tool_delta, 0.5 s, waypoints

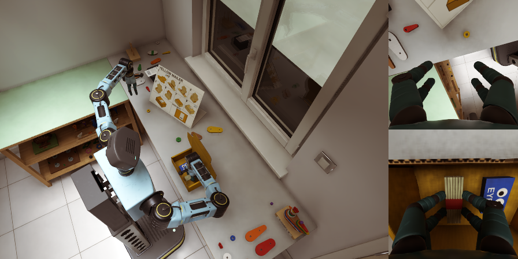R -12 1423 617, 0 100 0, -48 0 88, 25, tips 18 -19 130, 19 22 131, -19 22 131, -19 -19 131. L -428 1244 1189, 0 100 0, 21 0 -98, 74, tips 18 45 131, 19 -45 131, -19 -45 131, -19 45 131. Base. Camera 2197, 0 83 56, 100 0 0

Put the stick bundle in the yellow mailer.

R499500506500500500486t500501500i500498499m500498499r500502500 L500500500500500500501t500500500i500500500m500500500r500500500 B500500500
